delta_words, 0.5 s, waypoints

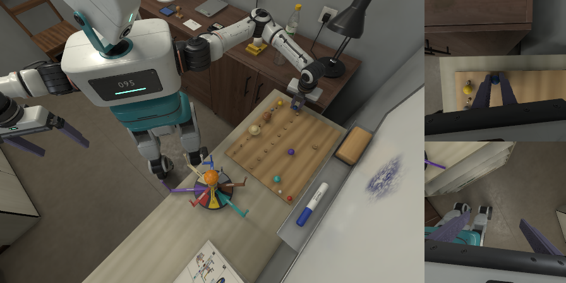R -494 511 262, 0 100 0, -98 0 -19, 128. L 373 760 586, 12 98 17, 81 0 -58, 21. Base. Camera 785, -4 88 47, 100 5 0

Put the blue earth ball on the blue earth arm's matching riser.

R right 0 L left 18 up 20 near 11 close 21
